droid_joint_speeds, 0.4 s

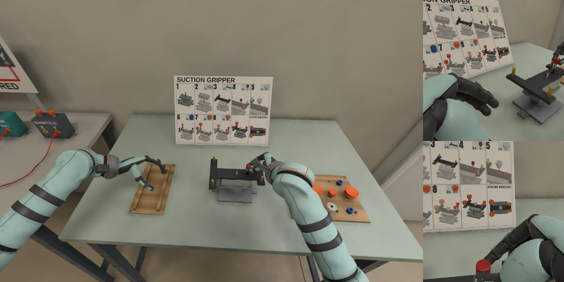R joints 19 13 -19 113 29 -85 97, 509 -95 141, 31 58 -75, 88 -47 0, 5, tips 13 26 104, 13 51 106, 5 37 58. L joints 17 47 -14 103 110 -68 33, 439 188 151, -26 -72 -65, -94 34 0, 55, tips 12 -6 105, 18 -73 106, 3 -73 106. Torso joints 341. Base. Camera 98 6 627, 73 4 -68, 6 -100 0

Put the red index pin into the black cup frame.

[-0.02, 0.01, -0.02, -0.04, -0.04, 0.08, -0.02, 1.00, 0.000, 0.000, 0.000, 0.000, 0.000, 0.000, 0.000, 0.000, 0.000, 0.00, 0.00, 0.00, 0.00, 0.00, 0.00, 0.00, 0.32, 0.000, 0.000, 0.000, 0.000, 0.000, 0.000, 0.000, 0.000, 0.000, 0.000, 0.000, 0.000, 0.000]
